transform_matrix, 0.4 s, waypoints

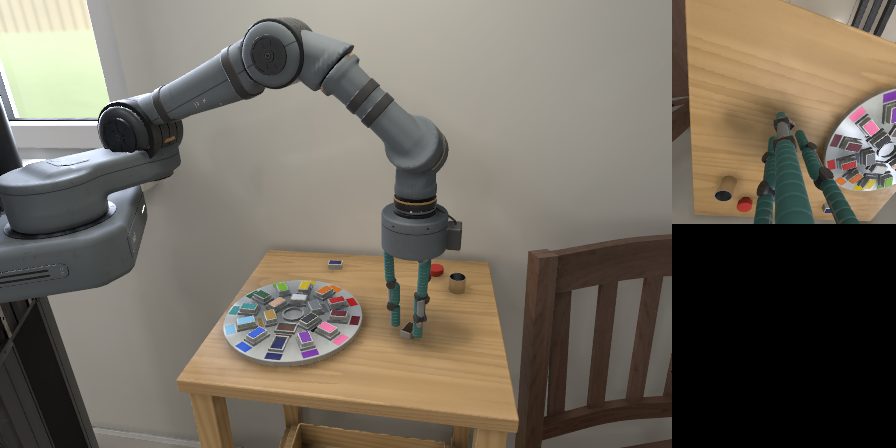R 578 -148 27, 0 0 -100, -86 -50 0, 36. Base. Camera 307 -753 500, 22 89 -41, 97 -26 -4
matrix: 0.503 -0.864 -0.005 0.578 -0.864 -0.503 0.002 -0.148 -0.004 0.003 -1.000 0.027; gripper: 0.036
base: 0.000 0.000 0.000

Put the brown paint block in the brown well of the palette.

matrix: 0.503 -0.864 -0.003 0.579 -0.864 -0.503 0.001 -0.148 -0.002 0.002 -1.000 0.019; gripper: 0.020
